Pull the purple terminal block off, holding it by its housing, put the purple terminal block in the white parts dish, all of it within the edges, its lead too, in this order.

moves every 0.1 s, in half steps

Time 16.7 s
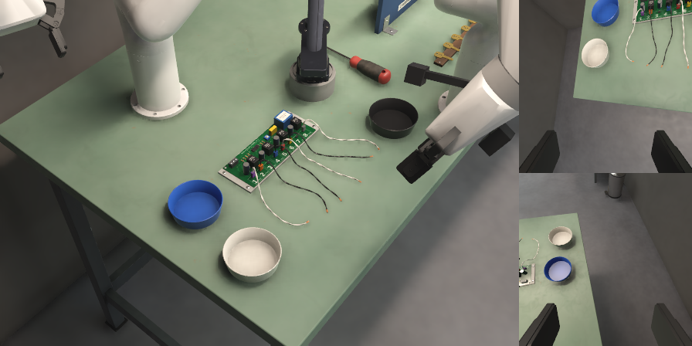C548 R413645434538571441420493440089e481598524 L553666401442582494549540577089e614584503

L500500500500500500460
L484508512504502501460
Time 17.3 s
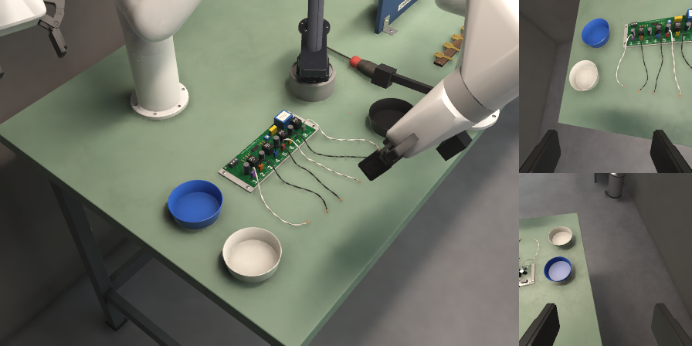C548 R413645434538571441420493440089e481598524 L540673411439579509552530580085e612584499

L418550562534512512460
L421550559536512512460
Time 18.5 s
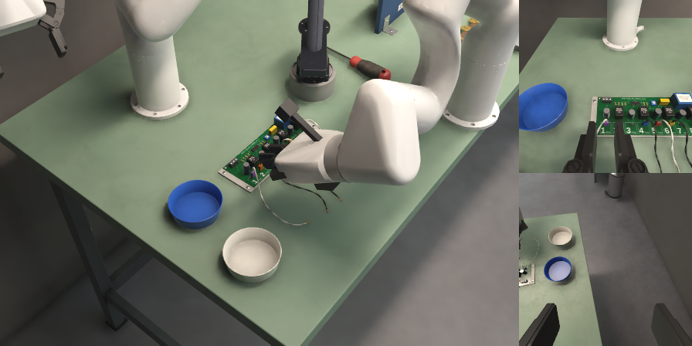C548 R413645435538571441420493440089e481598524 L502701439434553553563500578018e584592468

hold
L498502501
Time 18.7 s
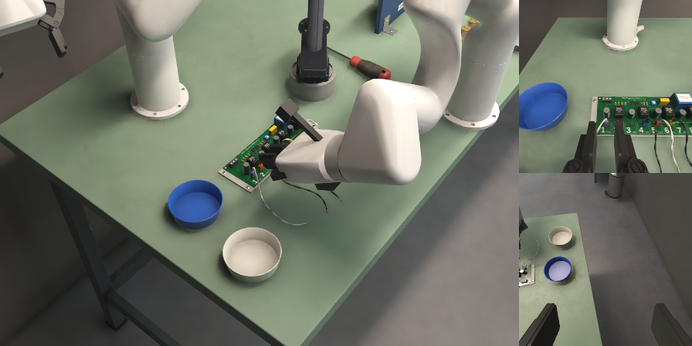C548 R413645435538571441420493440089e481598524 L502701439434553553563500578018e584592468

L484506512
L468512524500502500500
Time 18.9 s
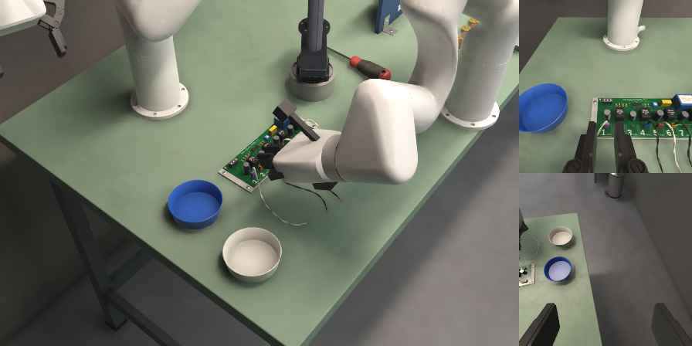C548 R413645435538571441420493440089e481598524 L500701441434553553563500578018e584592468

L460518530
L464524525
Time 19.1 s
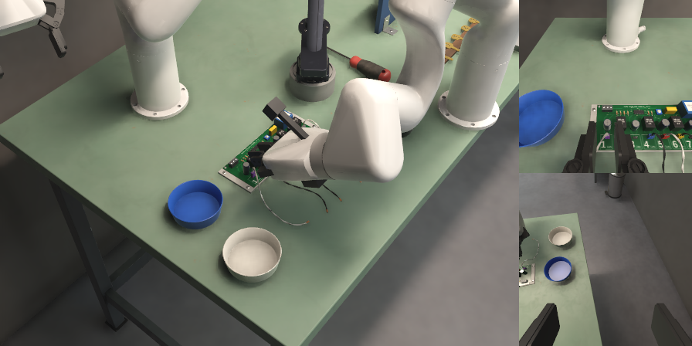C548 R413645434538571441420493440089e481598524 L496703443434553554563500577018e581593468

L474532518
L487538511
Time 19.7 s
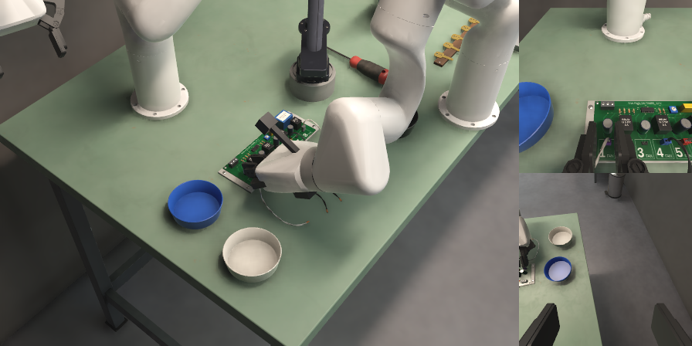C548 R413645435538571441420493440089e481598524 L494714446434553554563500577018e576598463

L503522503
L502516501
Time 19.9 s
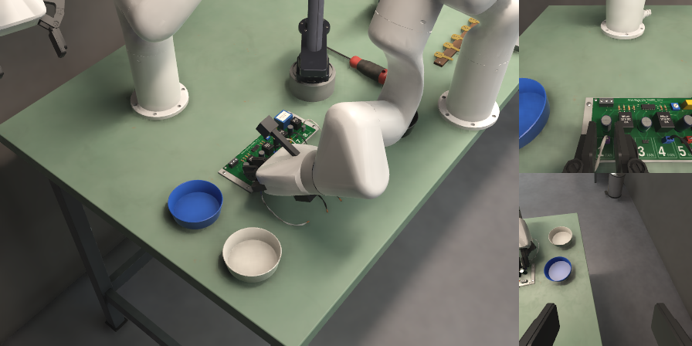C548 R413645435538571441420493440089e481598524 L494716446434553554563500577018e575599462

L502510501
hold
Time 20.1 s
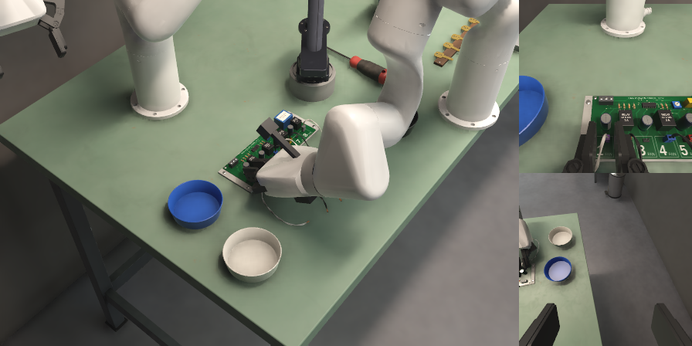C548 R413645434538571441420493440089e481598524 L494717446434553554563500577018e574599461

hold
L500500500500500500482
L500500500
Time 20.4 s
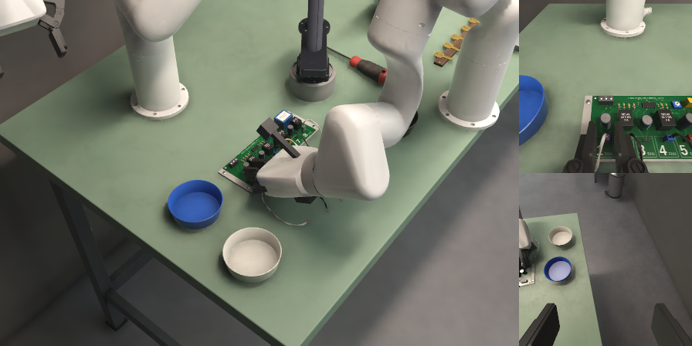C548 R413645434538571441420493440089e481598524 L494717446434553554563500577018e574599461

hold
hold
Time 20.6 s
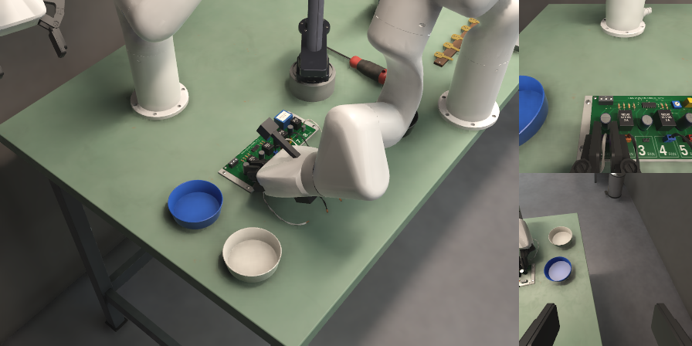C548 R413645434538571441420493440089e481598524 L494717446434553554563500577008e574599461

hold
hold
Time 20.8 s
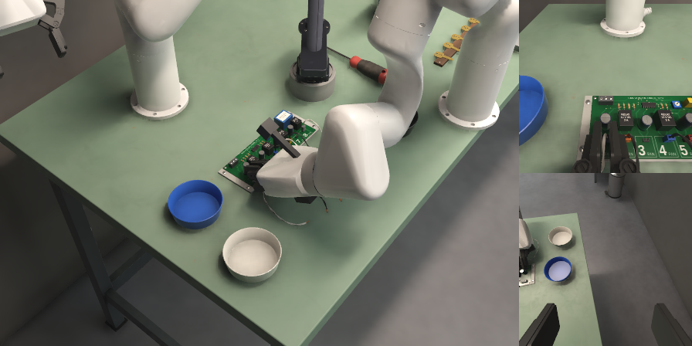C548 R413645434538571441420493440089e481598524 L494717446434553554563500577008e574599461

hold
L500494500
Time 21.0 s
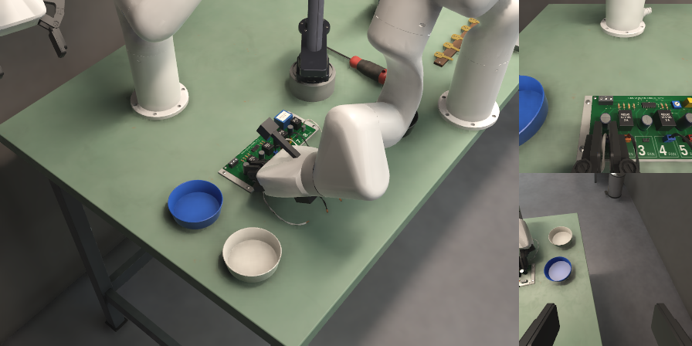C548 R413645434538571441420493440089e481598524 L494717446434553554563500577007e574599461

L500488500
L500478500
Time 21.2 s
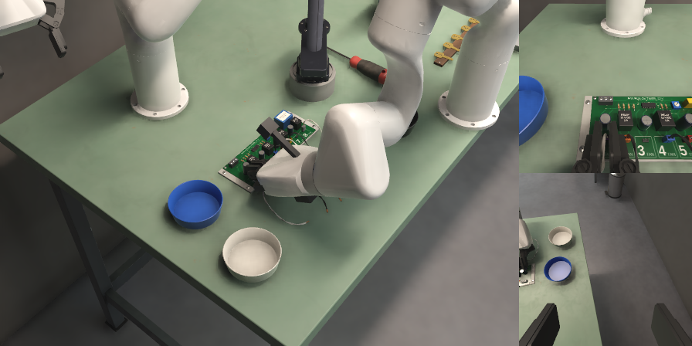C548 R413645434538571441420493440089e481598524 L494717446434553553563500578007e574599462

L500470500
L500480500
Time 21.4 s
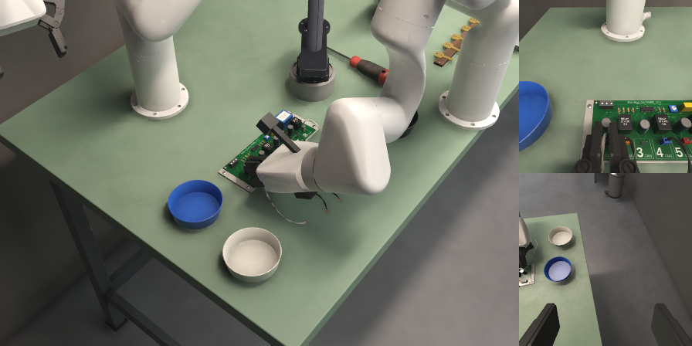C548 R413645434538571441420493440089e481598524 L494713446434553553563501578007e576597463

hold
L500500500
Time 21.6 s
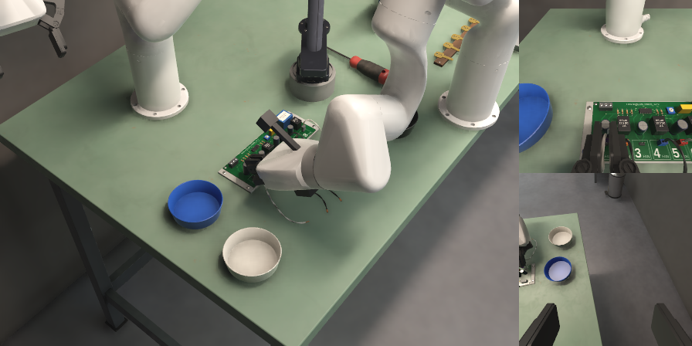C548 R413645435538571441420493440089e481598524 L494713446434553554563500577007e576597464

hold
hold
hold
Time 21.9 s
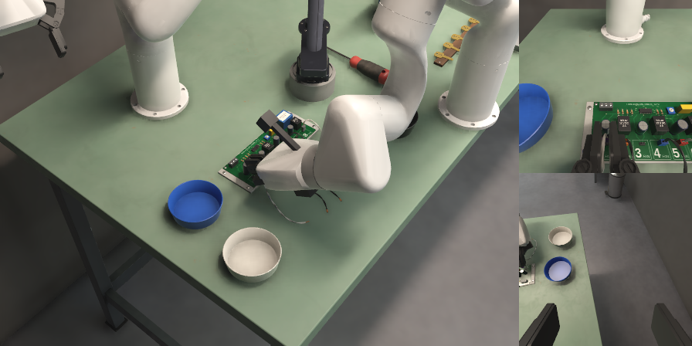C548 R413645434538571441420493440089e481598524 L494713446434553554563500577007e576597464

L502474499
L504448495500498500500
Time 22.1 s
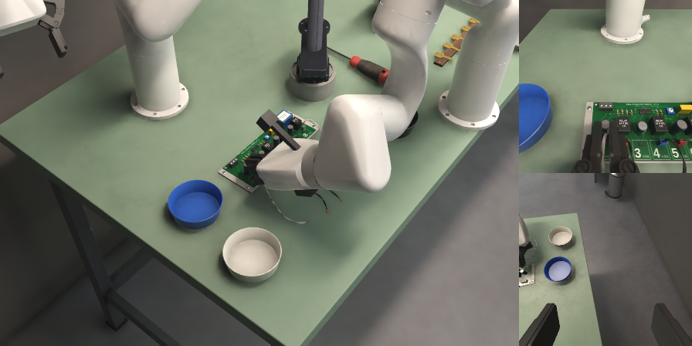C548 R413645434538571441420493440089e481598524 L494713446434553554563500577007e577596464

L500422484498488499500
L501416482501480498500
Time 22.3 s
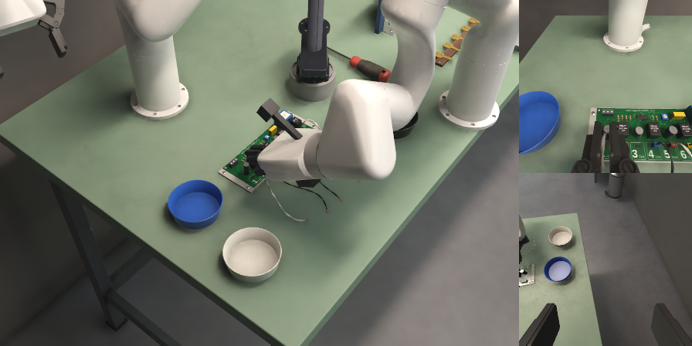C548 R413645434538571441420493440089e481598524 L495704445433553551561500580007e581593469

L498410468501474498500
L497412458499470498500
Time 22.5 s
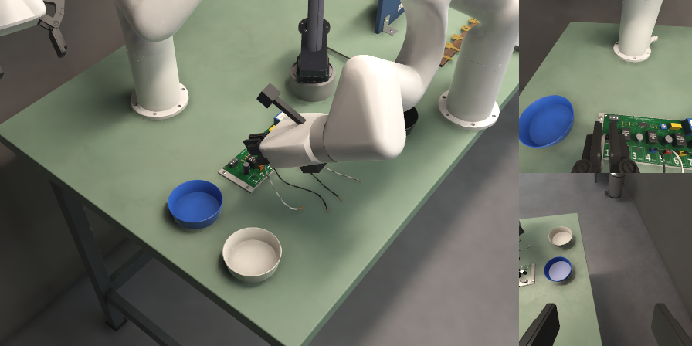C548 R413645434538571441420493440089e481598524 L495694442429554545553500585007e587589474

L493422444499466498500
L491432435499464498500
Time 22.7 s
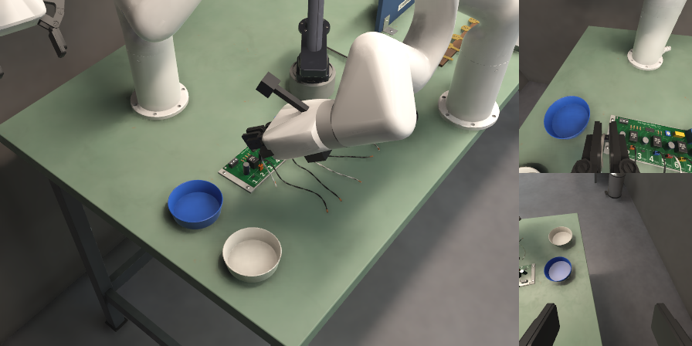C548 R413645435538571441420493440089e481598524 L494686436424555536542500591007e591586479

L489448426501464498500
L488456418499464498500
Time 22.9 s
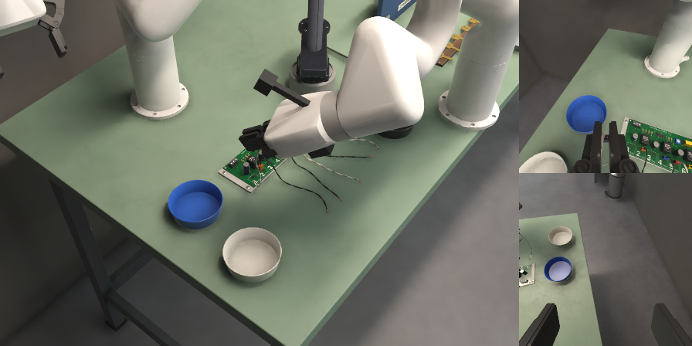C548 R413645434538571441420493440089e481598524 L494681431422555528533499594007e594586481

L488472409499464498500
L487478405498466499500
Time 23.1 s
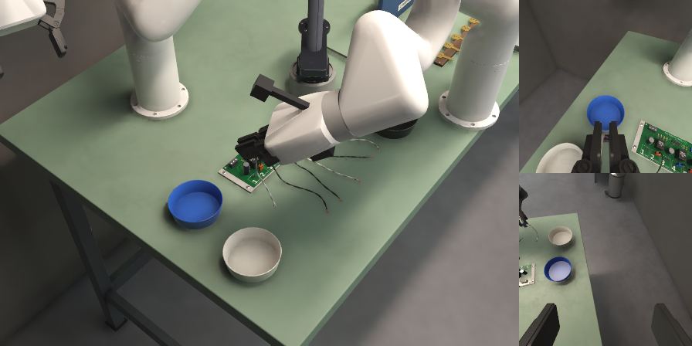C548 R413645434538571441420493440089e481598524 L492677420419556515518500598007e593586481

L490492410499470498500
L490498418499476498500
